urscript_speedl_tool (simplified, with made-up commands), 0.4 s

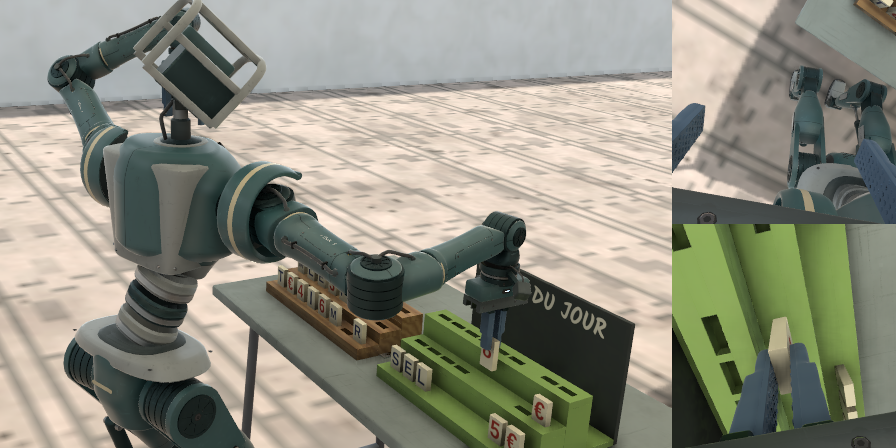R 309 688 1492, -1 100 1, -86 -1 -51, 11. L -327 412 2051, 0 100 1, 75 0 -66, 110. Base. Camera 846, 1 31 95, 100 -4 0

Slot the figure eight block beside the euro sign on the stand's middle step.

right: speedl(in_tool([0.202, 0.002, 0.032, -0.01, 0.00, 0.00]), a=5)
right: rq_move(255)
left: speedl(in_tool([0.000, 0.000, 0.000, 0.00, 0.00, 0.00]), a=5)
left: rq_move(0)
set_base([0.000, 0.000, 0.000])
